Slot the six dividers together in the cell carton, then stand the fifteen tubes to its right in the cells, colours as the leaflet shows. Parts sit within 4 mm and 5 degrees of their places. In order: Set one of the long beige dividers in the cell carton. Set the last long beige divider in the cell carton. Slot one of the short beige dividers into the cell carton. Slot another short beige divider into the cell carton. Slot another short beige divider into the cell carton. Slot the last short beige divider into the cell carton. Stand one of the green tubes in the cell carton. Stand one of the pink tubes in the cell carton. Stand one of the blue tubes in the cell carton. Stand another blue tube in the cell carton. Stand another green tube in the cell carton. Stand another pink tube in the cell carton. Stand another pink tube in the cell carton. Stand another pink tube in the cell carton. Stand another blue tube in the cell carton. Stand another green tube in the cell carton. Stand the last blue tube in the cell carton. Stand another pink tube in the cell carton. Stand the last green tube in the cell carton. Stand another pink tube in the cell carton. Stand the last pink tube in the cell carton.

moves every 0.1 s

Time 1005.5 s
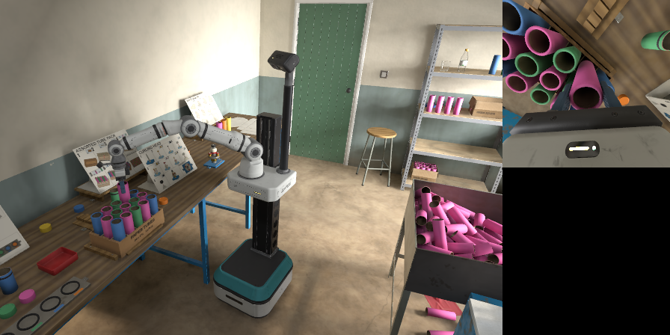C526 R337710610500600500463500593053e421634647

R500508500
R500505500
hold
hold
hold
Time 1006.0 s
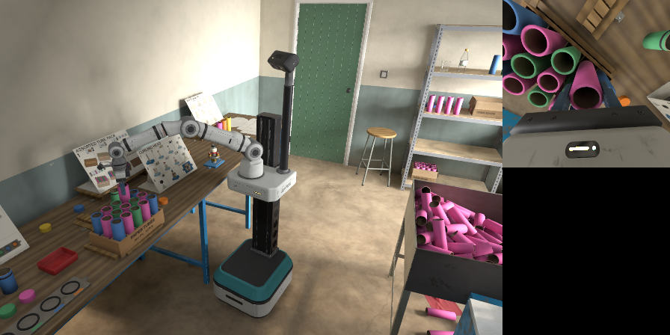C526 R337712610500600500463500593053e420634647

R500499500
R500500500
R500507500
R500516500
R500529500
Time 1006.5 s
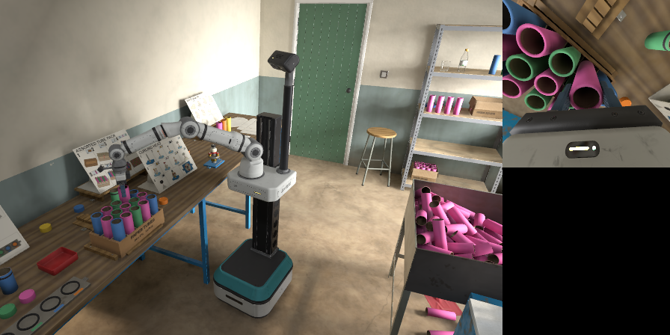C526 R337716610500600500463500593053e420636646

R501537500
R501533500
R500521500
R500511501
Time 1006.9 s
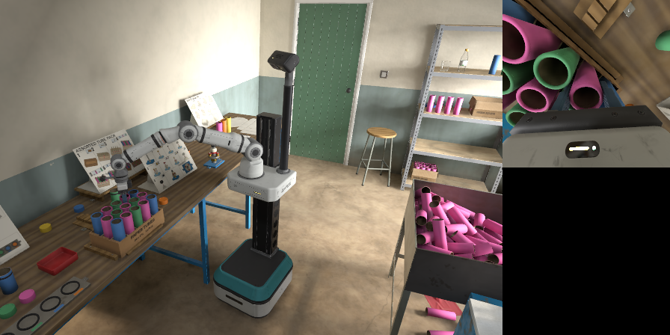C526 R337728610500600500463500593053e418641645

R501506501500500500513
hold
R500500500
hold
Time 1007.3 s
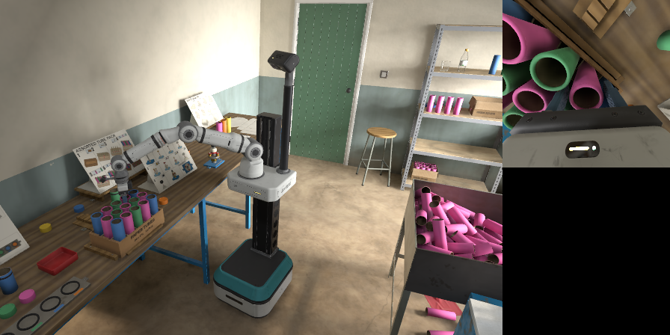C526 R337729610500600500463500593066e417641645

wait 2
R500499500
R500494500
R500486500
R501472500
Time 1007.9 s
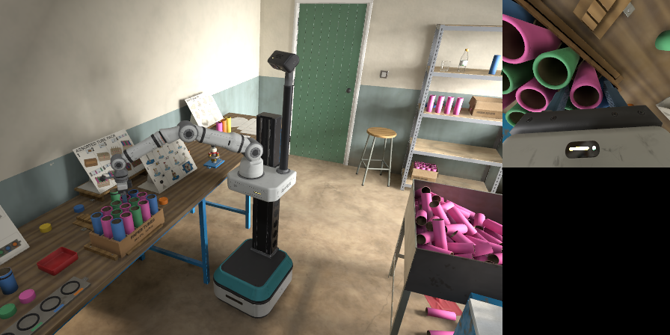C526 R337728610500600500463500593066e418640645

R504460502500500500510
R512453505
R521452509
R530451513
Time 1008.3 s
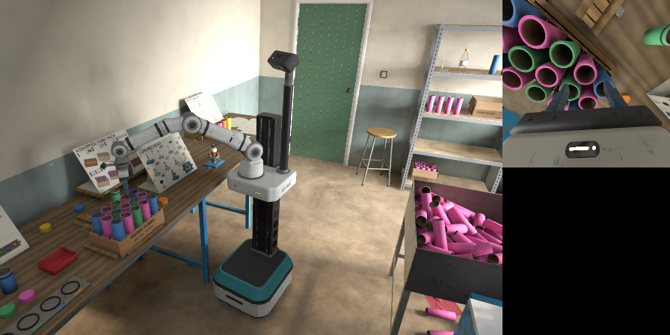C526 R340711611500600500463500593066e424627648

R537452516
R539454517
R537457516
R532464513
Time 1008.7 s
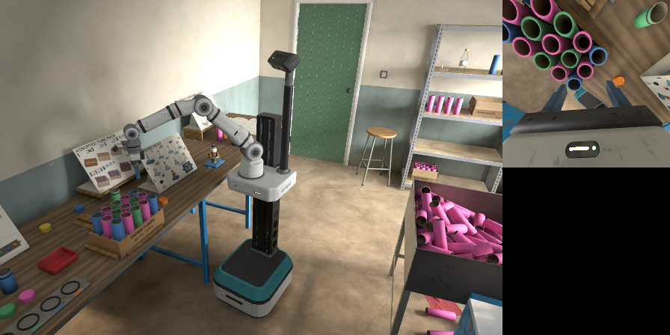C526 R357689619499600500463500593076e440606655

R526473511
R519485508
R512494505
R506498503
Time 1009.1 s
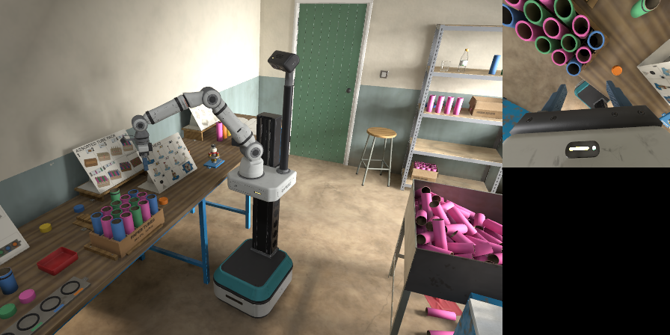C526 R366681623500600500463500593076e448599659

R502499501
hold
hold
hold
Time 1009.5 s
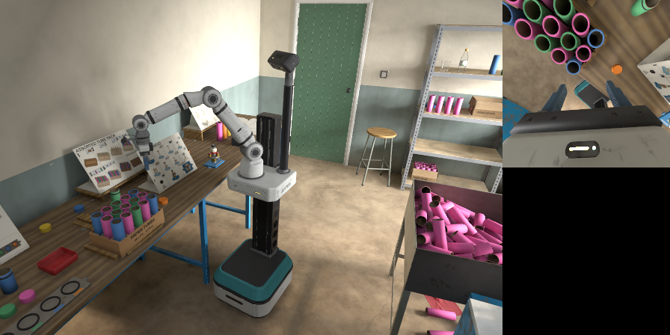C526 R367681623500600500463500593076e449598659

hold
hold
hold
hold
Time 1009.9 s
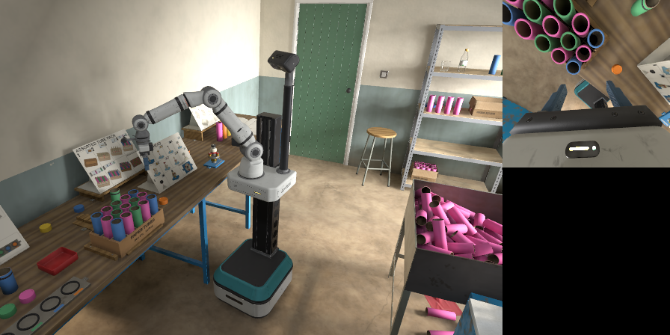C526 R367681623500600500463500593076e448598659

done
